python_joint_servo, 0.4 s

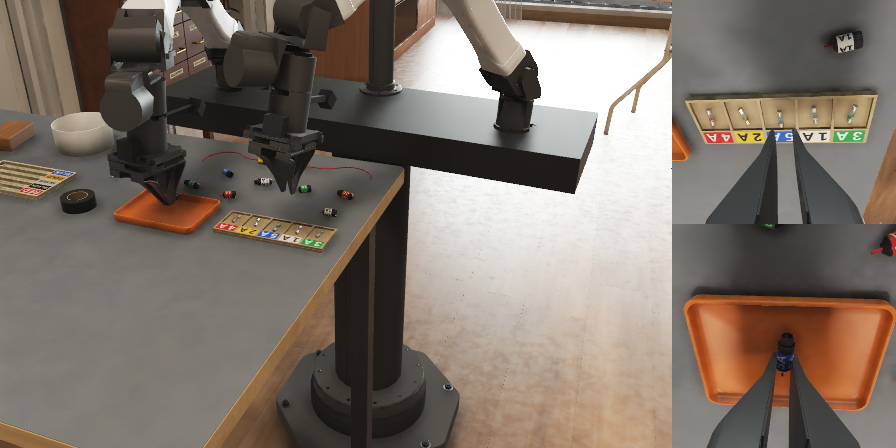R joints 20 54 58 62 94 20, 499 -142 828, 12 -4 -99, 2 100 -4, 11. L joints 31 40 75 50 94 35, 455 52 866, 26 -7 -96, -8 99 -9, 13. Camera 1266 514 1311, -79 -38 -48, -42 91 -1
right.servo_j([0.342, 0.950, 1.011, 1.086, 1.649, 0.355])
right.gripper.move(0.011)
left.servo_j([0.533, 0.701, 1.306, 0.876, 1.643, 0.611])
left.gripper.move(0.013)

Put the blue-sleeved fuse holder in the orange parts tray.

right.servo_j([0.342, 0.960, 1.028, 1.046, 1.649, 0.355])
right.gripper.move(0.001)
left.servo_j([0.533, 0.532, 1.456, 0.911, 1.643, 0.611])
